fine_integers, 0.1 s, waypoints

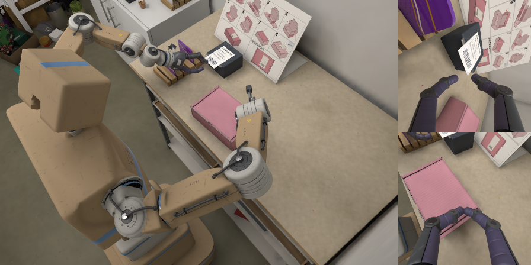R 538 -120 986, 31 48 -82, 84 -54 0, 0, tips 0 -8 145, 0 5 146. L 580 210 945, 78 -32 -53, 47 -25 85, 25, tips 0 21 146, 0 -20 147. Base. Camera 60 -624 1968, 25 48 -84, 79 -60 -11
53770,-12027,98594,-24137,-13182,-7557,0,0,-829,14493,0,518,14582,57977,20980,94463,18752,11907,7125,2483,0,2120,14606,0,-2023,14681,0,0,0

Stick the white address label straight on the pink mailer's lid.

53765,-12041,98599,-24134,-13182,-7552,0,0,-571,14390,0,229,14488,59116,22052,92891,18200,13024,7085,2505,0,2118,14611,0,-2055,14690,-1,23,3
